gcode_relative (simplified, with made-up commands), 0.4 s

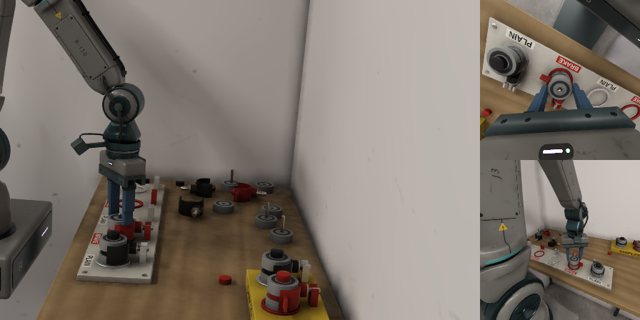R 357 -25 66, 2 0 -100, -57 82 -1, 49. Camera 534 -1403 543, 4 97 -24, 100 -2 8

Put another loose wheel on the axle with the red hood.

G91 G1 X0.0 Y0.0 Z0.0 A0.0 B0.0 C0.0 S59.8
